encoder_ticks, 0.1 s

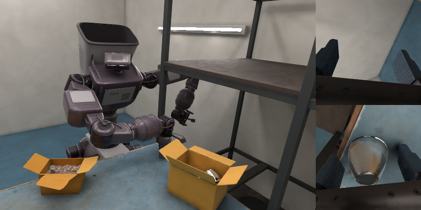R joints 98 25 -75 97 69 -89 53, 576 109 20, 0 1 -100, 64 -77 0, 94. L joints 38 104 -82 135 -152 101 -98, 263 591 7, -20 89 -42, -10 -44 -89, 94. Torso joints 109. Camera 1359 -552 633, -75 57 -32, 59 81 5
3162,2330,1198,3152,2830,1039,2646,94,2475,3232,1115,3584,320,3193,931,94,109

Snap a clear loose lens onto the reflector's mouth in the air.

3176,2351,1209,3178,2848,1025,2613,94,2514,3214,1151,3584,354,3190,878,94,109
